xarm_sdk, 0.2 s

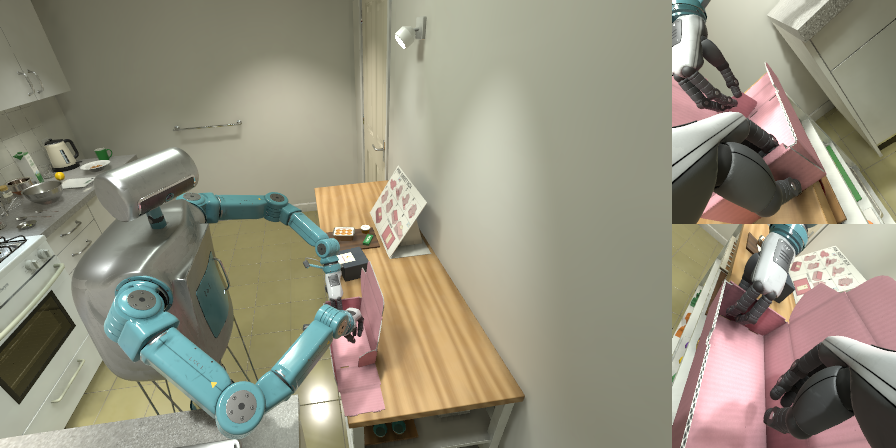R 541 -113 84, 15 1 -99, 51 85 8, 10, tips 15 34 125, 21 59 126, 4 60 126. L 497 60 33, 1 0 -100, -15 99 0, 3, tips 16 -39 122, 21 -56 124, 5 -59 124. Base. Camera 454 -798 911, 7 85 -52, 99 -12 -6
right.set_servo_cartesian([540.6, -113.0, 83.9, 175.1, 6.8, 148.5])
right.set_gripper_position(92)
right.move_thumb(14.9, 34.2, 124.6)
right.move_index(20.7, 58.9, 125.8)
right.move_middle(4.4, 60.4, 125.6)
left.set_servo_cartesian([497.5, 60.0, 32.8, -179.8, 0.3, -171.4])
left.set_gripper_position(30)
left.move_thumb(15.7, -39.2, 122.1)
left.move_index(21.4, -56.2, 123.8)
left.move_middle(4.7, -59.1, 123.5)
base.move(0.0, 0.0, 0.0)

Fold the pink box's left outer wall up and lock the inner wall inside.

right.set_servo_cartesian([539.3, -74.6, 74.1, 169.0, 1.7, 151.0])
right.set_gripper_position(7)
right.move_thumb(14.9, 39.2, 124.6)
right.move_index(20.7, 52.9, 125.8)
right.move_middle(4.4, 54.4, 125.6)
left.set_gripper_position(0)
left.move_thumb(19.7, -70.3, 105.0)
left.move_index(19.4, -33.3, 111.1)
left.move_middle(4.5, -48.7, 118.4)
base.move(0.0, 0.1, 0.0)
